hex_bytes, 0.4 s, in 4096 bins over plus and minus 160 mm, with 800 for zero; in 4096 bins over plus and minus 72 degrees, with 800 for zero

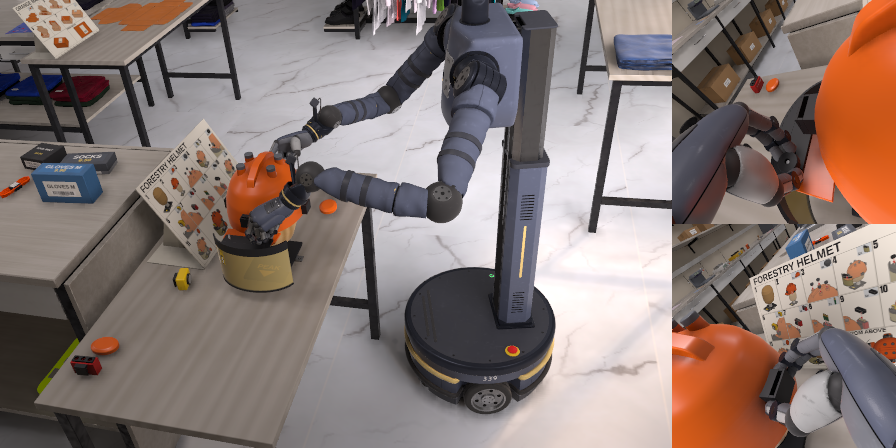R -245 938 1621, -23 42 -88, -97 0 25, 29, tips 14 24 124, 23 68 125, 8 69 125, -10 43 56, -22 42 51. L -269 966 1324, -19 97 16, 94 12 33, 17, tips 19 -31 124, 24 -64 125, 5 -63 124, -10 -40 62, -21 -40 56. Base. Camera 1163, -5 58 81, 100 9 0

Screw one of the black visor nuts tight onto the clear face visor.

800800800800800800D9B8008008008008008008008008008008008008008008007F27F37E87D58208E7C2181692485A8197448348087578348018018217F580081A800800800
